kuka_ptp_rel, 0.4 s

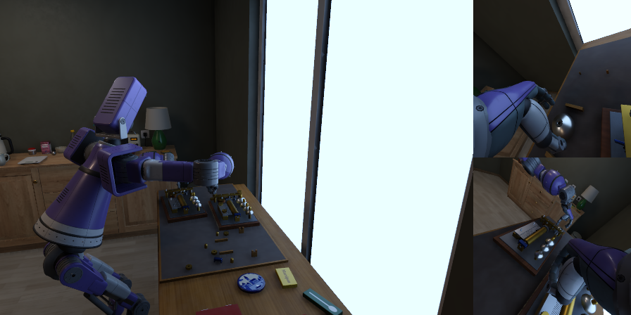R joints 120 60 -101 101 115 -53 -45, 496 -184 163, -1 0 -100, 27 96 0, 0, tips 18 40 106, 20 51 108, 6 43 72, -10 40 64. L joints 78 43 -56 88 29 -71 60, 624 265 63, 3 1 -100, -94 -34 -3, 70, tips 15 -4 124, 24 -89 125, 7 -89 125, -10 -40 66. Torso joints 416. Base. Camera -410 -1273 748, 68 68 -27, 71 -70 0

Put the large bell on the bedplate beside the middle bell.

R: PTP_REL {A1 0.59, A2 8.62, A3 2.26, A4 -6.62, A5 7.14, A6 -10.80, A7 -15.96}
R: SET_middle({middle_x 0.0, middle_y 0.1, middle_z -2.5})
R: SET_ring({ring_x 0.0, ring_y 1.0, ring_z -2.5})
L: PTP_REL {A1 0.08, A2 0.02, A3 0.03, A4 0.06, A5 0.04, A6 -0.08, A7 -0.03}
L: GRIP(69.8)
